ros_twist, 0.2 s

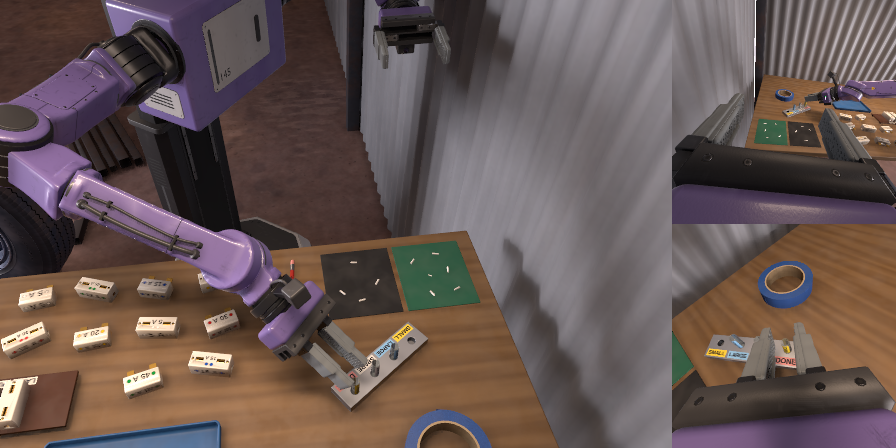R 649 -481 69, 85 -5 -53, -6 -100 0, 26. L 520 -8 273, 56 -83 -7, -83 -55 -4, 94. Camera 806 -788 707, -34 60 -72, 87 49 -1

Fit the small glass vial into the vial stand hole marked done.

right_twist: {linear: {x: -0.123, y: 0.010, z: 0.130}, angular: {x: 0.00, y: 0.00, z: 0.00}}
right_gripper: {position: 0.026}
left_twist: {linear: {x: 0.000, y: 0.000, z: 0.000}, angular: {x: 0.00, y: 0.00, z: 0.00}}
left_gripper: {position: 0.094}
